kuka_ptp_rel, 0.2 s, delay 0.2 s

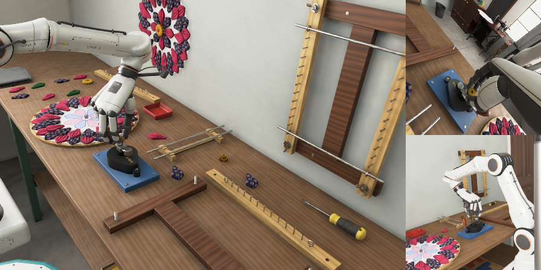R joints 3 19 86 -68 140 102, 504 -95 917, 1 2 -100, -94 -35 -1, 19, tips 21 42 176, 34 81 178, 9 84 178, -15 61 80, -31 60 72. Torso joints 335. Base. Camera 39 -1012 1524, 58 64 -50, 76 -64 5

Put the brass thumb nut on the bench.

PTP_REL {A1 -0.64, A2 -3.07, A3 4.70, A4 2.67, A5 -2.69, A6 3.45}
GRIP(4.3)
